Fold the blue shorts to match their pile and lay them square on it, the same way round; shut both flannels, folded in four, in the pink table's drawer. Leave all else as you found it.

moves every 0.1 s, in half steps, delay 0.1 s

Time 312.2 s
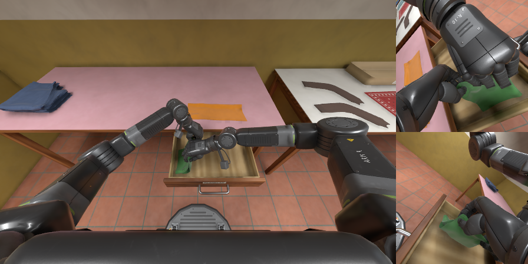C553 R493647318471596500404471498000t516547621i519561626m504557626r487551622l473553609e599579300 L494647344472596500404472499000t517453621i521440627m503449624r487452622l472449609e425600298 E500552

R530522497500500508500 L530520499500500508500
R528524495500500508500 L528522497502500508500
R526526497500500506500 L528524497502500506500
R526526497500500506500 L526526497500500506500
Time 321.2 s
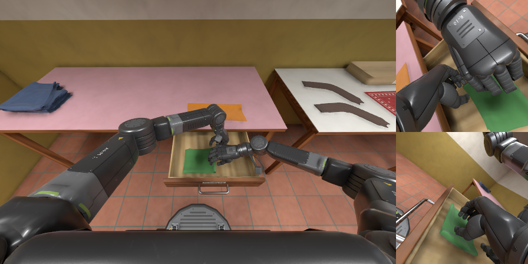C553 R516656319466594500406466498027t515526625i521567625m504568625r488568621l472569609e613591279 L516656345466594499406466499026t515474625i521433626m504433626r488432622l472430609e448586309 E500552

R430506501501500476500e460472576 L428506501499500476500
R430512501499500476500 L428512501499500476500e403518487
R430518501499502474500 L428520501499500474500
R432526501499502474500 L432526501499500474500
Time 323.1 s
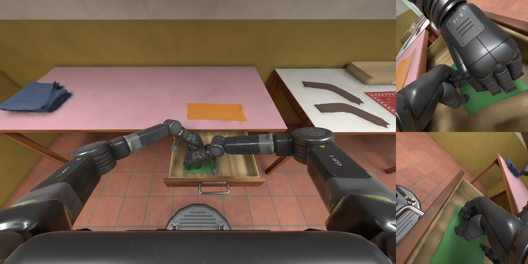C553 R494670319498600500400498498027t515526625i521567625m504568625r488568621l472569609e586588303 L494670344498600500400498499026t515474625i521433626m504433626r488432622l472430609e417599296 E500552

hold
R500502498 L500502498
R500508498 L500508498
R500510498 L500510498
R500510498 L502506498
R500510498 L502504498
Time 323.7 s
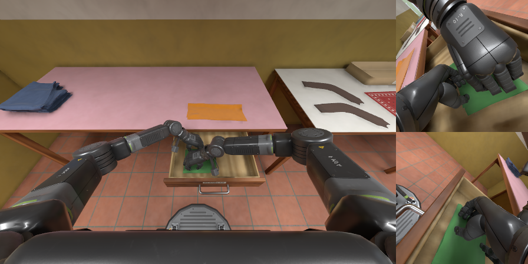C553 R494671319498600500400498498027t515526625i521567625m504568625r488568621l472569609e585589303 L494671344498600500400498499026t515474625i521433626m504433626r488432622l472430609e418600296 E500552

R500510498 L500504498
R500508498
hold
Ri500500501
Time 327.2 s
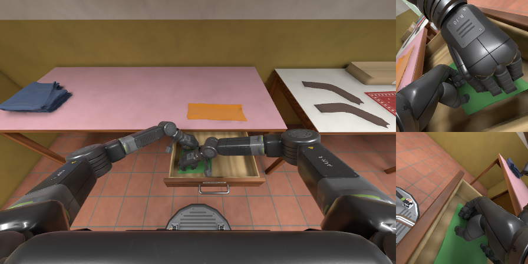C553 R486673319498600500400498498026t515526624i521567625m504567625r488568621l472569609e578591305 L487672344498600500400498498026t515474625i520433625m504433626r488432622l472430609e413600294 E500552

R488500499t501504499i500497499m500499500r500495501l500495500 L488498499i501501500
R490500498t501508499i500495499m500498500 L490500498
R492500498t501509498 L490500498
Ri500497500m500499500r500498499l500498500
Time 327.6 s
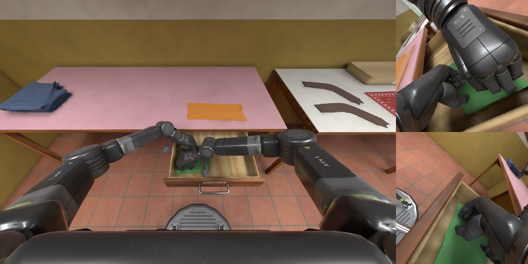C553 R484673319498600500400498498018t516531623i521563624m504565625r488563622l472565609e577592305 L485672344498600500400498499026t515474625i521433625m504433626r488432622l472430609e412600293 E500552

Rt500502500r500498500l500498500
Rt499498501i500500501r500498500l500498500
Rt499497501r500498500l500498500
Rm500500501r500498500l500498500
Rt500498501m500499501r500498500
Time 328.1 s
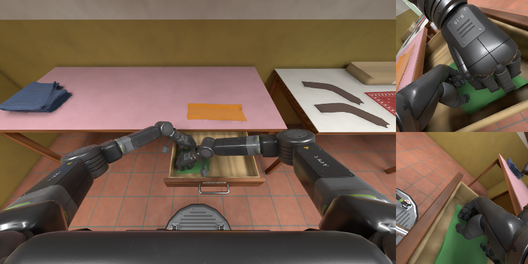C553 R484673319498600500400498498016t515533623i521561625m504564625r488560622l472562609e576592305 L484672344498600500400498498026t515474625i521433625m504433626r488432622l472430609e412600293 E500552

Rt500498501l500499500
Rr500499500l500499500
Rr500499500l500498500 Li499500500
hold
R500498498 L500498498
R500492498 L500490500
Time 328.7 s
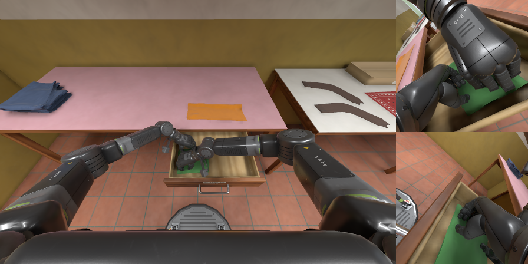C553 R484673319498600500400498498017t515531624i521561625m504563625r488558622l472559609e576592305 L484672344498600500400498499026t515474625i520433625m504433626r488432622l472430609e412600293 E500552

R500482498 L500480500
R500470500 L502468500
R502466500t500499500i500502500r500502500l500502500 L502464498i501500500
R502476498t500496500i500505500m500504500r500509500l499510500 L502476498
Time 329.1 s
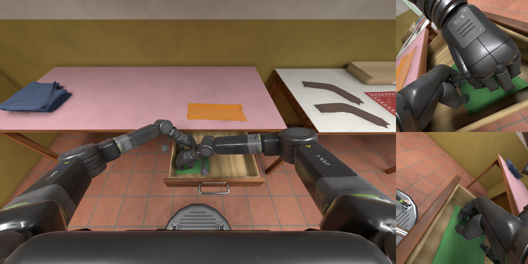C553 R484667319498600500400498498018t515530624i521563625m504564625r488559622l472561609e578589305 L484667344498600500400498499026t515474625i521433625m504433626r488432622l472430609e410598293 E500552

Ri500505500
Rr500507500l500507500 L500498498
hold
Rt500499500i500501500l501502500 Lt500501500i500499500m500499500r500499500l500499500
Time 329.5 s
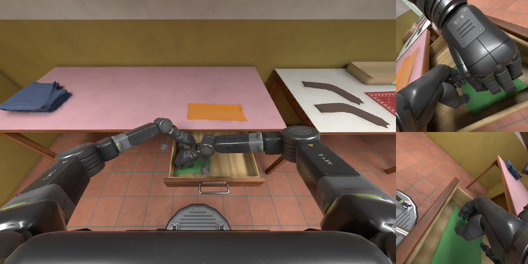C553 R484667319499600500400499498026t515527624i521567625m504567625r488568622l472569610e578589306 L484666344498600500400498499026t515474625i521433625m504433626r488432622l472430609e409597293 E500552

R500490498t500493501i500506500m500506500r500506500l501507500 L502490498t500506500i500494500m500494500r500494500l500494500
R502478498t500488501i500512500m500512500r500511500l500512500 L504480498t500512500i500488500m500488500r500488500l500488500
R504462500500502500500t500484500i500516500m500516500r500515500l500515500 L504464500500500498500t500516500i500484500m500484500r500487500l501486500
R506448500t500483500i500517500m500517500r500517500l500515499 L506450500t500517500i500483500m500483500r500485500l500484499
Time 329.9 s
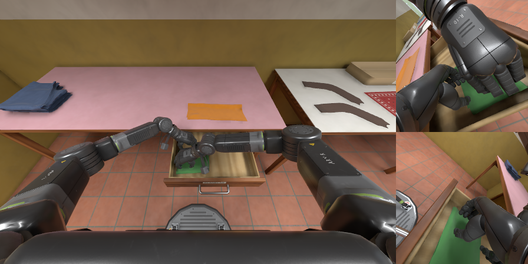C553 R484662319498600500400498499054t515513625i521582625m504582626r488581622l472585610e579587306 L484662344499600500400499499054t515487625i521418626m504418626r488419622l473416609e409596294 E500552

R506436502500500498500t500487500m500512500r500513500l500510498 L506436504500500498500t500512500r500488500
R506426506500500498500i500506500e515454513 L506426506500500498500
R507418514l500502499e513448515 L505418514
R507414522l501500500 L505414522
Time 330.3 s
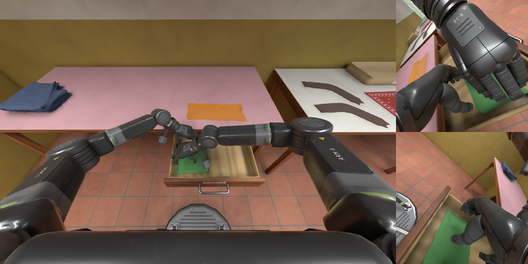C553 R485649320499600500400499499073t515503625i521590626m504591626r488591622l472592608e582579309 L485649346500600500400500499072t515497625i521410625m504410626r488409622l472408608e406591296 E500552

R505424530 L506424532l500499500
R504440536l500499501 L508438538e517466527
R506460546 L506460546
R505472554l499501500 L506474552
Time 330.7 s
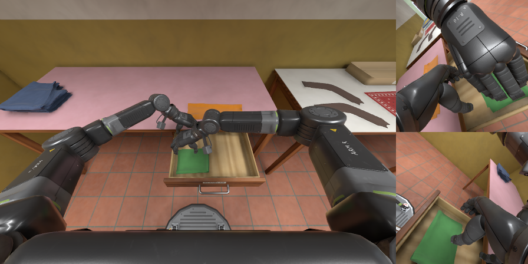C553 R485637328499600500400499499073t515503625i521591626m504591625r488591622l473591608e583572311 L486637354500600500400500499072t515497625i521410625m504410626r488409622l472407608e409584301 E500552

R507482562 L507482562
R507486570 L505486572
R508490576500500500500 L506488576
R505492574 L507492574
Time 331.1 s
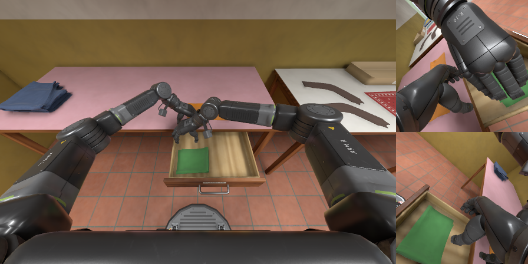C553 R486634342499600500400499499073t515503625i521591626m504591625r488591622l472592608e579572312 L486634368500600499400500499072t515497625i521410625m504410626r488409622l472407608e420582307 E500552

R505494560e469498511 L507494560
R504496544 L504496546
R501498526 L501496526
R500498510
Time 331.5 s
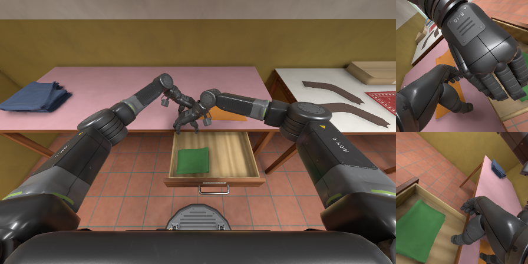C553 R486633352499600500400499499073t515503625i521591626m504591625r488591622l472592608e574572313 L487634378500600499400500499072t515497625i521410625m504410626r488409622l472407608e432578311 E500552

hold
hold
hold
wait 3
L498498496
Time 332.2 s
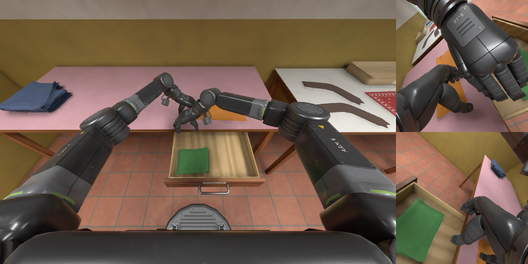C553 R486634352499600500400499499073t515503625i521591626m504591625r488591622l472592608e573572313 L487634378500600500400500499072t515497625i521410625m504410626r488409622l472407608e432578311 E500552

hold
hold
hold
B501499500
B506493500
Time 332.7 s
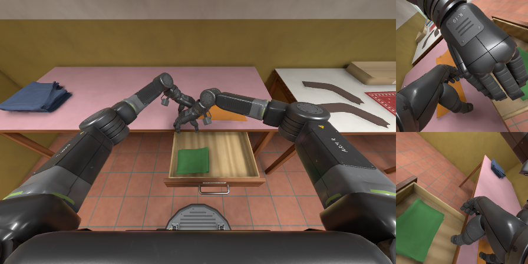C553 R486634353499600500400499499073t515503625i521591626m504591625r488591622l472592608e574572313 L486634378500600500400500499072t515497625i521410625m504410626r488409622l472407608e432578311 E500552

B515483500
L506500502 B525473500
B533465500
B538459501
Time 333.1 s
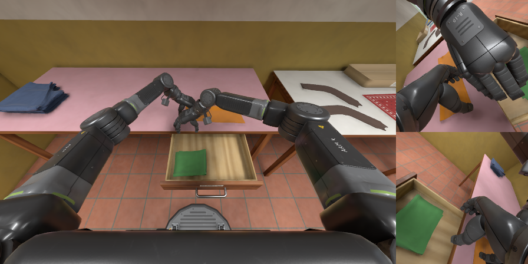C553 R487633353500600501400500499073t515503625i521591626m504591625r488591622l472592608e577573316 L487633379500600500400500499072t515497625i521410625m504410626r488409622l472407608e436578315 E500552

B541455501
B541455500
B539458500
B535462500
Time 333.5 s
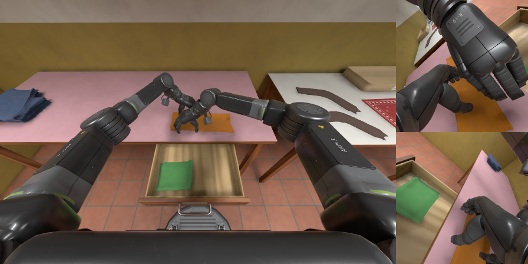C553 R486634352499600500400499499073t515503625i521591626m504591625r488591622l472592608e575572314 L486634378500600500400500499072t515497625i521410625m504410626r488409622l472407608e433578312 E500552

B529469501
B521477500
B511488500
hold
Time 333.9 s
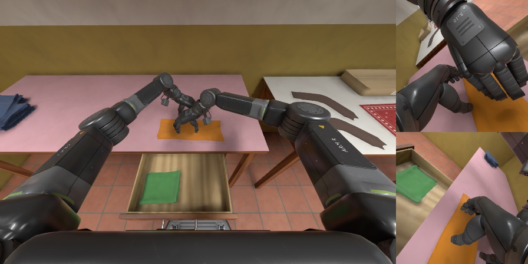C553 R485634352499600500400499499073t515503625i521591626m504591625r488591622l472592608e572572312 L486634377500600499400500499072t515497625i521410625m504410626r488409622l472407608e429578309 E500552

hold
hold
hold
hold
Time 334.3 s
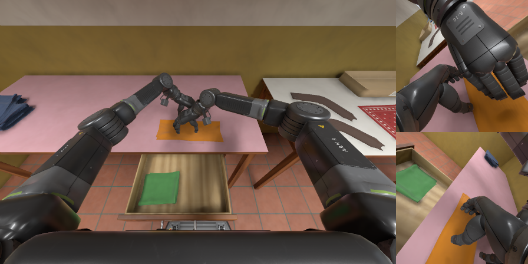C553 R486633353499600500400499499073t515503625i521591626m504591625r488591622l472592608e574572314 L486633378500600500400500499072t515497625i521410625m504410626r488409622l472407608e432578312 E500552

hold
hold
hold
hold
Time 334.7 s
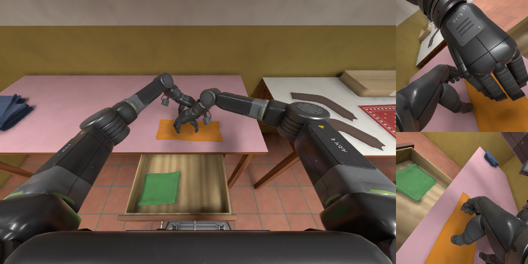C553 R486634352499600500400499499073t515503625i521591626m504591625r488591622l472592608e573572313 L486634378500600500400500499072t515497625i521410625m504410626r488409622l472407608e431578311 E500552

hold
hold
R502502498 L502502498
R500506498 L502506498
